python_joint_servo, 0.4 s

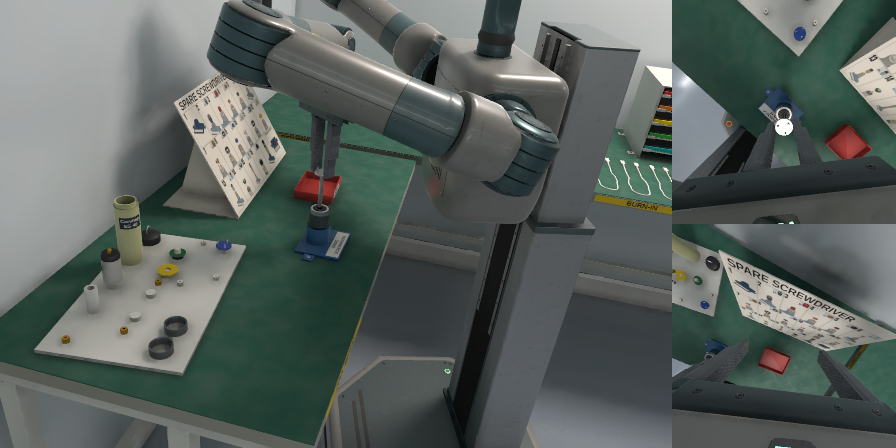R joints 117 60 -90 110 -69 107 -127, 507 -362 326, 0 0 -100, 0 -100 0, 128. L joints 109 2 -92 125 -75 78 -23, 341 -79 186, 0 0 -100, 59 -80 0, 32. Torso joints 613. Camera 440 1066 701, -10 -87 -49, -99 7 8
right.servo_j([2.035, 1.049, -1.564, 1.913, -1.207, 1.871, -2.220])
right.gripper.move(0.128)
left.servo_j([1.902, 0.042, -1.611, 2.175, -1.314, 1.363, -0.406])
left.gripper.move(0.032)
torso.move(0.613)

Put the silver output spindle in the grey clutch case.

left.servo_j([1.843, 0.023, -1.679, 2.193, -1.408, 1.332, -0.371])
left.gripper.move(0.027)
